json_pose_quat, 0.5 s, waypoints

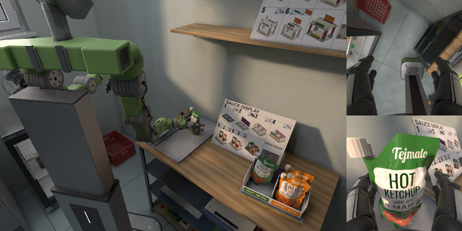R 563 -413 106, 45 -89 -10, -89 -45 -1, 126, tips 18 -74 146, 18 74 146, -18 74 146, -18 -74 147. L 612 173 275, 0 0 -100, 0 -100 0, 126, tips 18 74 147, 18 -74 147, -18 -74 147, -18 74 147. Base. Camera -625 -560 931, 81 22 -54, 23 -97 -5
{"right": {"position": [0.563, -0.413, 0.106], "rotation": [0.349, 0.632, -0.390, 0.572], "gripper": 0.126, "thumb": [0.018, -0.074, 0.146], "index": [0.018, 0.074, 0.146], "middle": [-0.018, 0.074, 0.146], "ring": [-0.018, -0.074, 0.147]}, "left": {"position": [0.612, 0.173, 0.275], "rotation": [0.000, -1.000, 0.000, 0.001], "gripper": 0.126, "thumb": [0.018, 0.074, 0.147], "index": [0.018, -0.074, 0.147], "middle": [-0.018, -0.074, 0.147], "ring": [-0.018, 0.074, 0.147]}, "base": [0.000, 0.000, 0.000]}

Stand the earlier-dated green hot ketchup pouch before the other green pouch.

{"right": {"position": [0.534, -0.355, 0.131], "middle": [-0.018, 0.075, 0.146], "ring": [-0.018, -0.075, 0.146]}}
